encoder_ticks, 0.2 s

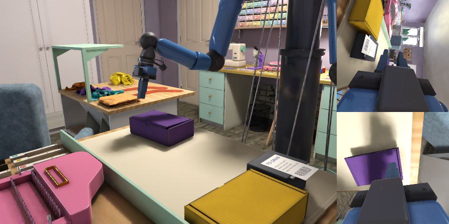R joints 15 11 105 6 -101 -23, 553 -316 168, 26 3 -97, 16 -99 1, 0. L joints 62 5 86 82 -102 -9, 448 417 209, 76 -63 -15, 2 -21 98, 28. Torso joints 731. Base. Camera 1109 634 423, -56 -77 -29, -80 60 -3
2222,2175,3238,2118,900,1788,0,2756,2102,3031,2984,892,1940,28,731,0,0,2048

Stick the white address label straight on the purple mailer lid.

2222,2176,3238,2117,900,1789,0,2756,2105,2982,2975,899,1894,28,731,0,0,2048
